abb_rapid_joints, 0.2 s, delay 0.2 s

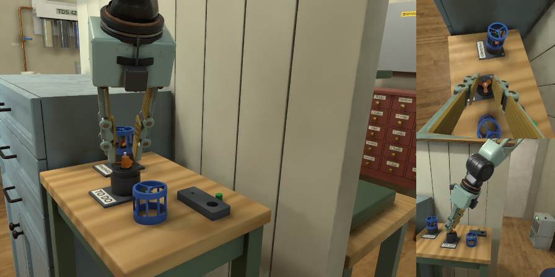R joints -20 48 89 -39 26 70, 987 256 97, 43 -13 -89, -29 -96 0, 36. Torso joints 166. Camera 434 516 276, 74 -63 -25, -64 -77 4
MoveAbsJ [-20.3,48.0,89.5,-39.0,25.6,70.4], vmax, fine, tool0;
g_MoveTo 36.3;
Set_torso [165.7];

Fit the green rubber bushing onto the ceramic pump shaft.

MoveAbsJ [-20.7,45.9,88.8,-36.8,32.0,75.7], vmax, fine, tool0;
